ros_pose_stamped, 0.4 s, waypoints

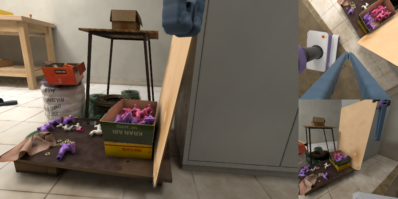R 116 -461 610, -2 7 -100, 3 -100 -7, 0. Camera -67 -225 560, 71 -65 -29, -67 -74 4
pose: {position: {x: 0.1164, y: -0.4614, z: 0.6099}, orientation: {x: -0.999, y: -0.016, z: 0.012, w: 0.037}}
gripper: {position: 0.0000}

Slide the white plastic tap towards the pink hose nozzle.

pose: {position: {x: 0.2654, y: -0.4451, z: 0.5732}, orientation: {x: -0.997, y: -0.002, z: 0.034, w: 0.072}}
gripper: {position: 0.0001}
